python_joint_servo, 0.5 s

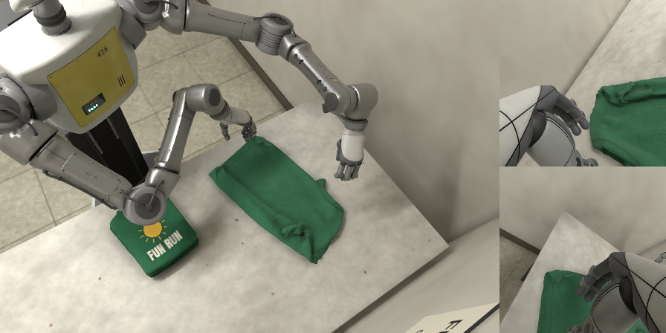R joints 58 2 -75 111 28 -93 53, 424 221 146, 4 -15 -99, 61 79 -9, 42, tips 14 22 134, 25 80 135, 7 80 135, -11 81 132. L joints 57 51 -43 75 87 -66 -29, 766 301 187, -1 2 -100, -57 82 2, 42, tips 14 -22 134, 25 -80 135, 7 -80 135, -12 -81 132. Torso joints 775. Base. Camera 817 -301 1165, -25 39 -89, 81 58 3
right.servo_j([1.019, 0.038, -1.308, 1.942, 0.491, -1.622, 0.922])
right.gripper.move(0.042)
right.move_thumb(0.014, 0.022, 0.134)
right.move_index(0.025, 0.080, 0.135)
right.move_middle(0.007, 0.080, 0.135)
right.move_ring(-0.011, 0.081, 0.132)
left.servo_j([0.999, 0.886, -0.752, 1.311, 1.525, -1.159, -0.503])
left.gripper.move(0.042)
left.move_thumb(0.014, -0.022, 0.134)
left.move_index(0.025, -0.080, 0.135)
left.move_middle(0.007, -0.080, 0.135)
left.move_ring(-0.012, -0.081, 0.132)
torso.move(0.775)
base.move(0.000, 0.000, 0.000)

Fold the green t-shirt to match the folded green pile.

right.servo_j([1.007, -0.018, -1.272, 1.929, 0.432, -1.620, 1.045])
left.servo_j([1.020, 0.952, -0.730, 1.221, 1.592, -1.254, -0.625])
left.move_middle(0.007, -0.079, 0.135)
